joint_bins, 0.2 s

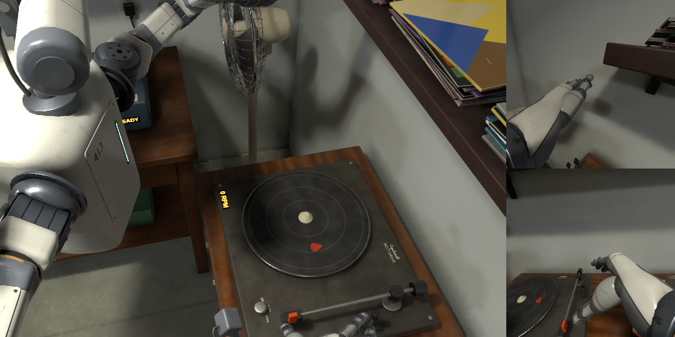R joints -33 108 10 108 20 18 116, 471 -212 205, 15 72 -68, 96 7 28, 96, tips 15 -12 123, 21 106 124, 4 106 125, -13 107 122, -28 104 102. L joints 69 78 -30 132 43 -97 110, 451 335 410, 78 -11 -62, -35 -89 -29, 29, tips 59 -101 76, 26 -139 102, 4 -151 104, -18 -142 101, -39 -118 91. Torso joints 583. Camera 393 -478 847, -7 66 -75, 99 10 0

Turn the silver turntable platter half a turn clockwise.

128 128 128 128 128 128 128 255 128 128 128 128 128 128 128 128 128 128 128 128 128 128 128 128 128 128 128 128 128 128 0 119 148 135 123 175 141 128 192 125 131 180 133 134 164 137 128
